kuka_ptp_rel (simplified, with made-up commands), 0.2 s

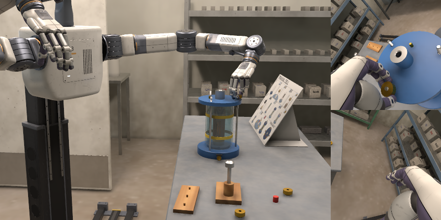R joints 118 75 -84 108 -93 88 -148, 496 -379 450, 0 0 -100, 100 0 0, 96, tips 15 -12 123, 21 106 124, 4 106 125, -13 107 122, -28 104 102. L joints 97 58 -102 52 133 -92 -98, 566 457 249, 1 0 -100, 2 100 0, 23, tips 16 -28 124, 24 -66 125, 6 -65 125, -10 -42 56, -22 -42 51. Torso joints 733. Base. Camera 1386 -1022 577, -61 76 -23, 78 63 0

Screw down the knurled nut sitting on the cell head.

R: PTP_REL {A1 0.00, A2 -0.06, A3 0.00, A4 0.04, A5 -0.03, A6 0.01, A7 0.09}
L: PTP_REL {A1 -0.54, A2 -7.82, A3 -2.93, A4 -10.98, A5 -1.51, A6 -11.31, A7 -19.19}
L: GRIP(7.7)
L: SET_thumb({thumb_x -1.1, thumb_y 0.3, thumb_z -0.1})
